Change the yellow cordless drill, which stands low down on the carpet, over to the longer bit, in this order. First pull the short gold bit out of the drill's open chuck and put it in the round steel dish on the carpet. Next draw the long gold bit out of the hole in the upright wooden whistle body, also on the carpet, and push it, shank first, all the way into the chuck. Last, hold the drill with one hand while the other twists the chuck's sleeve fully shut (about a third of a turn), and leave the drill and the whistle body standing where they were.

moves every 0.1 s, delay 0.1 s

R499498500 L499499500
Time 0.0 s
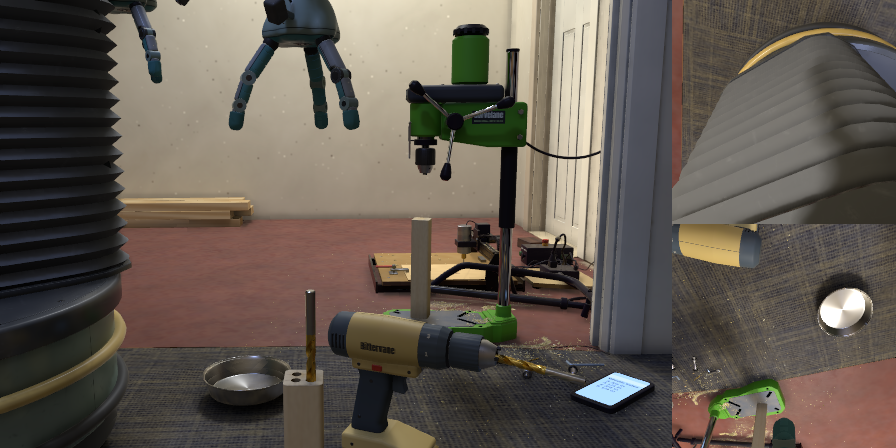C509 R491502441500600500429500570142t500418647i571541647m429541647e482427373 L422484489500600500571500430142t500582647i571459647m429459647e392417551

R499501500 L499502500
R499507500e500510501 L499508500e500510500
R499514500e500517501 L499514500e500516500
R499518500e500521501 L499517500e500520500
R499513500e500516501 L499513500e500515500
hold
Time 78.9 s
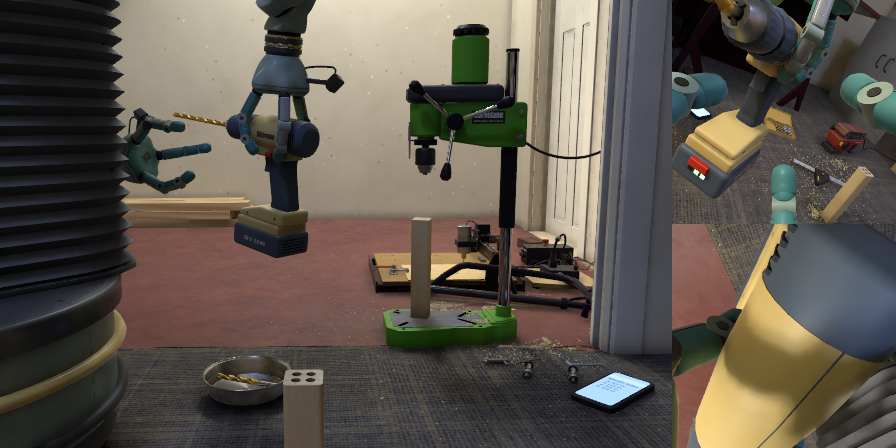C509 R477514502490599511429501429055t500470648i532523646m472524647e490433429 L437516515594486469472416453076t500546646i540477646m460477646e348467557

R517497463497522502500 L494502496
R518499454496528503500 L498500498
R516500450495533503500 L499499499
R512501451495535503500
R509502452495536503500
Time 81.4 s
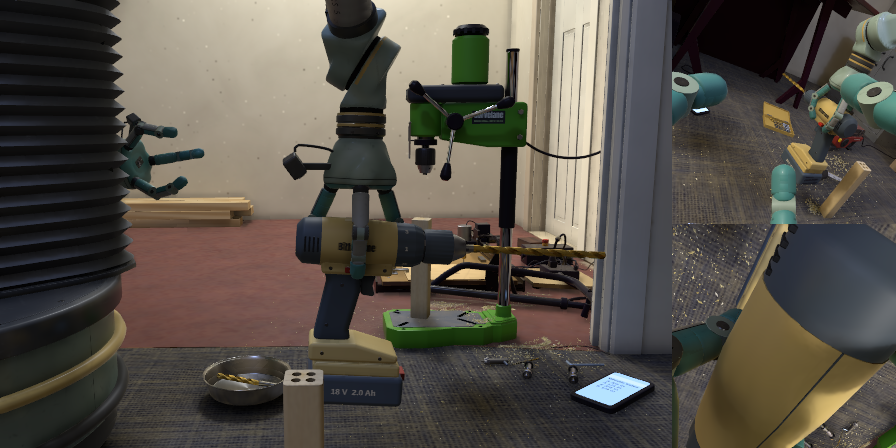C509 R509549432497600495507505600055t500470648i532523646m471523647e487439391 L435517513594486468472416453076t500546646i540477646m460477646e346469556

R519529490497532496500
R517529491497528496500
R513527493498521496500
R508526495498514497500
R504523497
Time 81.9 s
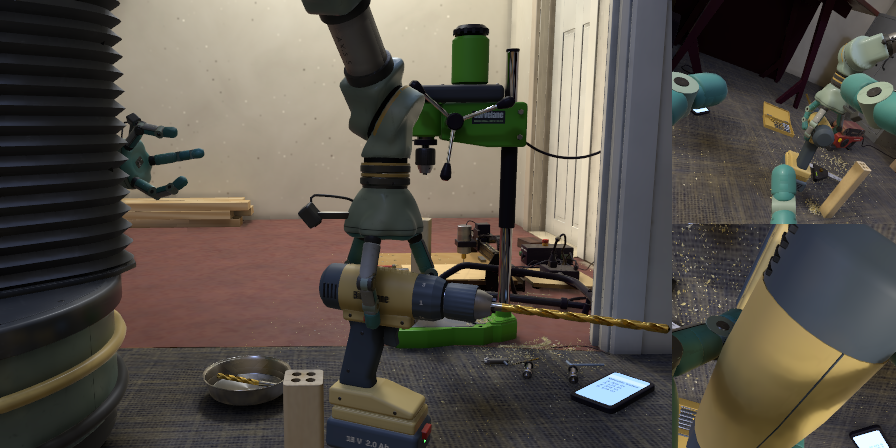C509 R515563428498600494543507590055t500470648i532523646m471523647e484450399 L435517513594486468472416453076t500546646i540477646m460477646e346469556

R501520499
R500514499
R500509500
hold
hold
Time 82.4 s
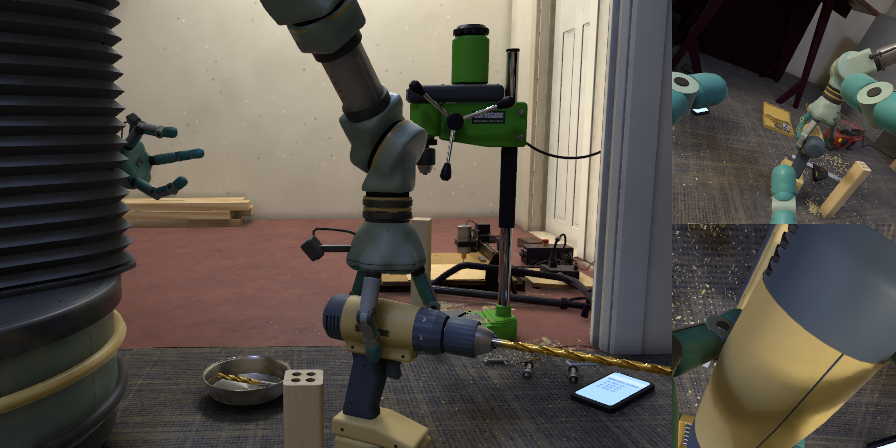C509 R516570428498600493545507589055t500470648i532523646m471523647e481457404 L435517513594486468472416453076t500546646i540477646m460477646e346469556

hold
hold
hold
R500494499499500498500
hold
L499500500
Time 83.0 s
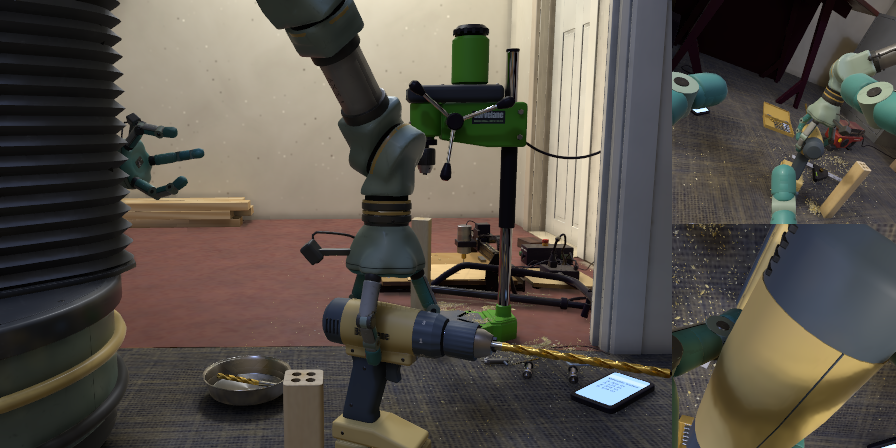C509 R515571428499600493545507589055t500470648i532523646m471523647e480458404 L435517513594486468472416453076t500546646i540477646m460477646e346469556

R501494500498500499500
hold
hold
hold
hold
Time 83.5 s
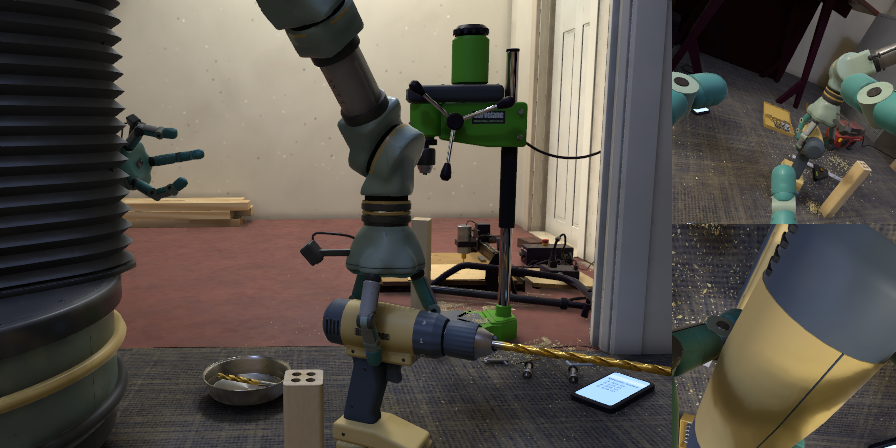C509 R516571428499600492545508589055t500470648i532523646m471523647e480458405 L435518513594486468472416453076t500546646i540477646m460477646e346469555

R501494501500500498500
R502496502501500498500
R503498503501500497500
R503499504502499497500
R503499505502499497500
R503499504502499497500
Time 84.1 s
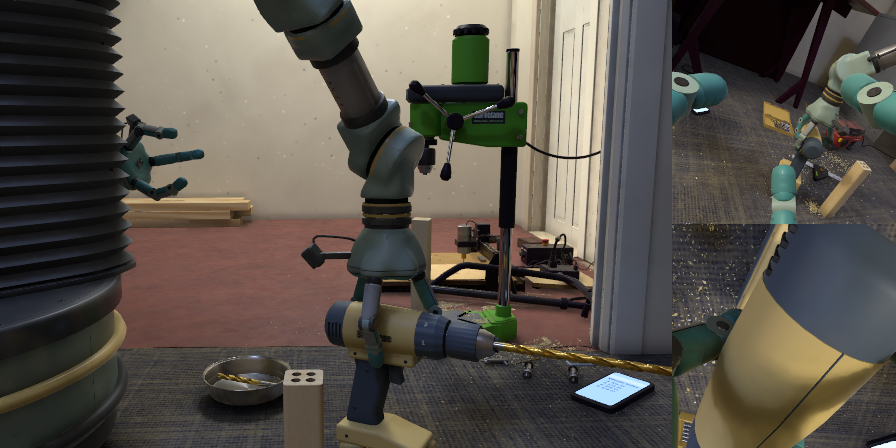C509 R517572429501600494545505589055t500470648i532523646m471523647e480459405 L435518513594486468472416453076t500546646i540477646m460477646e346469555

R503499504502499497500
R503500504502499497500
R502500504
R502501502
R501501501500500498500
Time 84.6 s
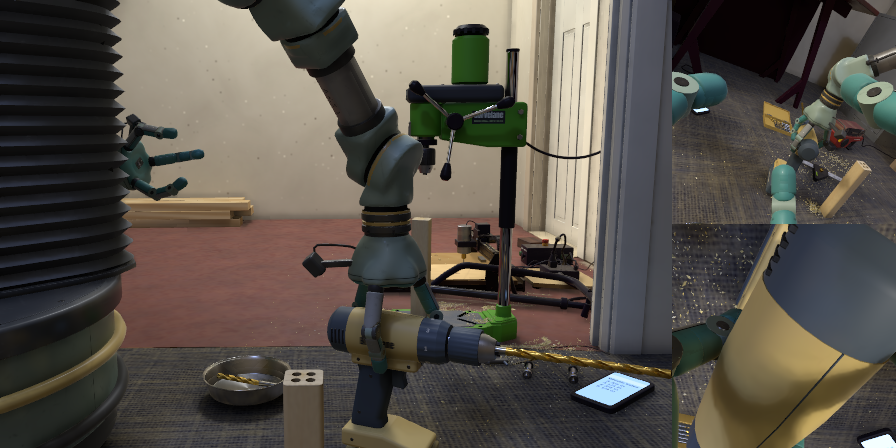C509 R518575431503600498544501590055t500470648i532523646m471523647e478461407 L435518513594486468472416453076t500546646i540477646m460477646e346469556

R501501500
R500501500
R500503500
R499504500
R499493500
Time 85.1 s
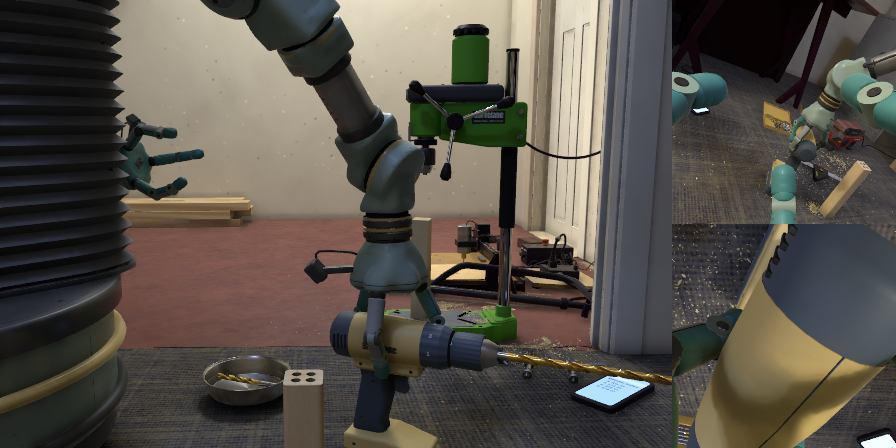C509 R518576431503600498544501590054t500470648i531523646m471523647e477464409 L435518513594486468471416453076t500546646i540477646m460477646e346469555

hold
hold
hold
hold
hold
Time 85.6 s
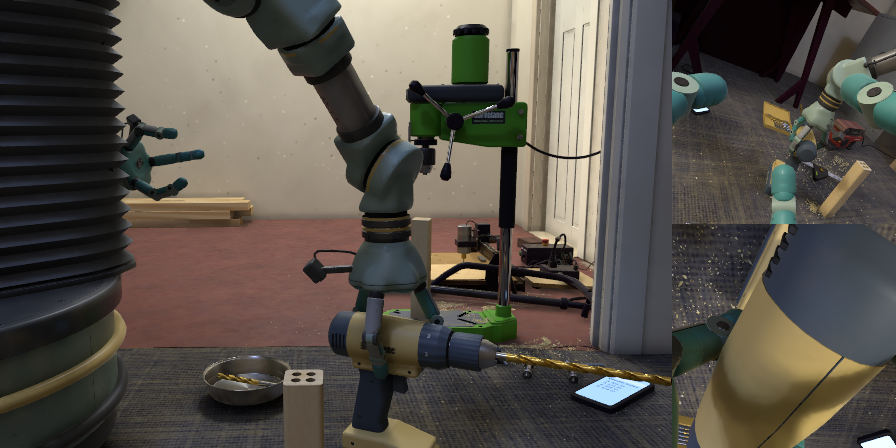C509 R518576431503600498544501590054t500470648i531523646m471523647e477463407 L435518513594486468472416453076t500546646i540477646m460477646e346469555

R501494500t500503498i511506500m489506500
Rt500471500i521512500m479512500
Rt500468500i522512500m478512500
Rt500468499i522511498m478512498
R498504500500500501500t500474495i515506498m483506498
Rt500489497i506500499m491500499
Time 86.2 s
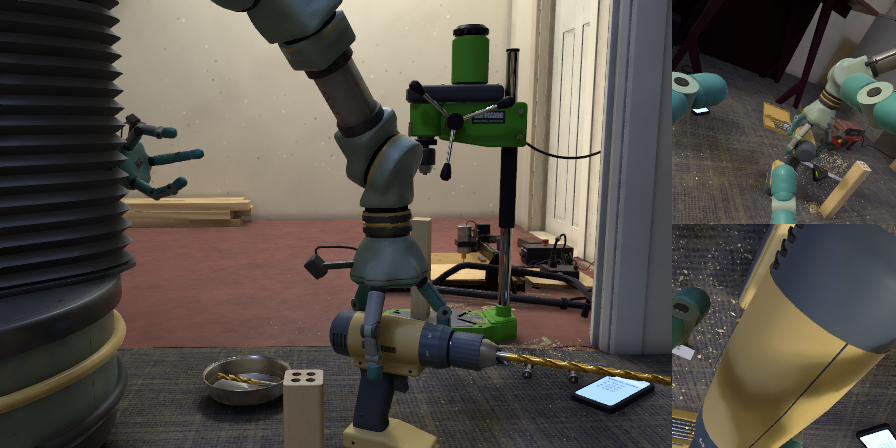C509 R518575431504600498544500590114t500436648i556537646m447538647e478462407 L435518513594486468471416453076t500546646i540477646m460477646e346469555

R498502500t500498499i500497501m498496500
Rt500505501
Rt500504501i498498501m501497501
hold
hold
Ri500499500
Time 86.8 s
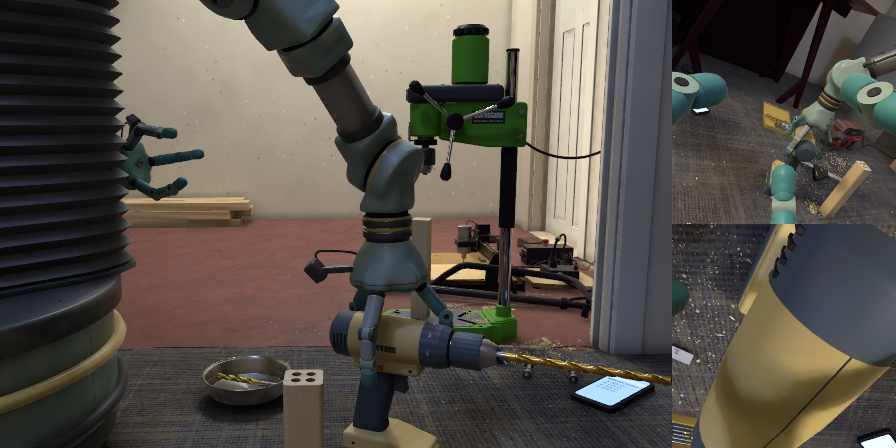C509 R518576431503600498544501590119t500432647i558534647m441534647e477463408 L435518513594486468472416453076t500546646i540477646m460477646e346469555

R500496501
R500493502
R500488503
R500480502
R499472501
R499462500
